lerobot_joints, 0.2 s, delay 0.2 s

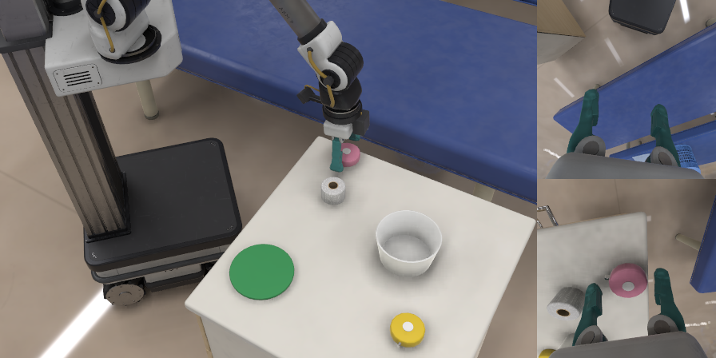R joints 35 43 -5 95 6 38 -4, 420 -467 23, 6 -4 -100, 62 79 0, 72. L joints -30 18 1 107 0 55 31, 402 -22 154, 0 0 -100, 0 100 0, 72. Torso joints 564. Camera 166 -1261 887, 9 66 -75, 97 -21 -7
{"right_j1.pos": 34.7, "right_j2.pos": 43.4, "right_j3.pos": -5.1, "right_j4.pos": 94.8, "right_j5.pos": 5.7, "right_j6.pos": 37.9, "right_j7.pos": -4.5, "right_grip.pos": 100, "left_j1.pos": -29.5, "left_j2.pos": 18.4, "left_j3.pos": 0.9, "left_j4.pos": 106.6, "left_j5.pos": -0.4, "left_j6.pos": 55.0, "left_j7.pos": 30.6, "left_grip.pos": 100, "t1.pos": 564.1}

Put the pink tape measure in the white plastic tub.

{"right_j1.pos": 34.7, "right_j2.pos": 43.7, "right_j3.pos": -5.1, "right_j4.pos": 94.6, "right_j5.pos": 5.8, "right_j6.pos": 37.7, "right_j7.pos": -4.5, "right_grip.pos": 56, "left_j1.pos": -29.5, "left_j2.pos": 18.4, "left_j3.pos": 0.9, "left_j4.pos": 106.6, "left_j5.pos": -0.4, "left_j6.pos": 55.0, "left_j7.pos": 30.6, "left_grip.pos": 100, "t1.pos": 564.1}
